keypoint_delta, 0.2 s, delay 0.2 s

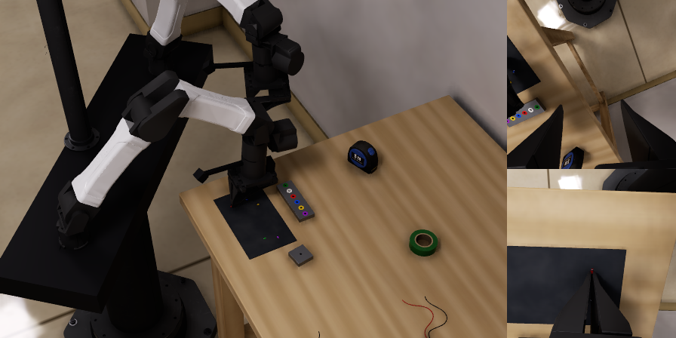R -83 1482 1320, -7 100 -4, -38 1 93, 2. L -42 1356 1515, 4 100 0, -8 1 100, 75. Camera 1497, -2 72 69, 100 3 0

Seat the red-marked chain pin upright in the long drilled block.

R500500499505500491497500509
